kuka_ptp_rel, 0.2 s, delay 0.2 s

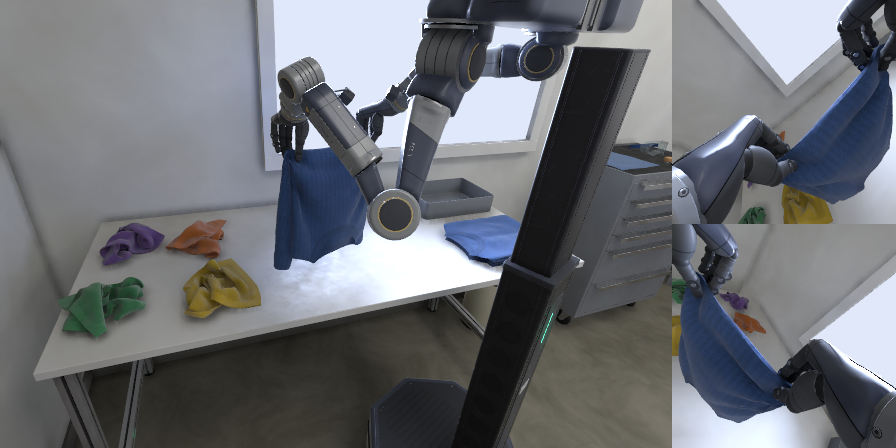R joints -12 82 -94 107 36 -101 103, 354 134 1228, 16 4 -99, 96 21 17, 4, tips 13 32 125, 22 51 126, 4 51 127, -12 46 121, -28 48 109. L joints 94 33 -54 118 67 -95 -32, 386 339 1229, 16 -7 -98, -88 44 -17, 1, tips 19 -35 125, 22 -53 126, 3 -50 126, -12 -46 121, -27 -49 109. Torso joints 838. Base. Camera -323 861 1491, 65 -61 -46, -67 -74 4

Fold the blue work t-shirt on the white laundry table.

R: PTP_REL {A1 -4.84, A2 -0.41, A3 0.71, A4 -3.52, A5 0.60, A6 -1.45, A7 1.42}
R: GRIP(0.0)
L: PTP_REL {A1 1.47, A2 1.34, A3 1.15, A4 -2.62, A5 2.45, A6 -1.74, A7 -3.85}
L: GRIP(0.0)
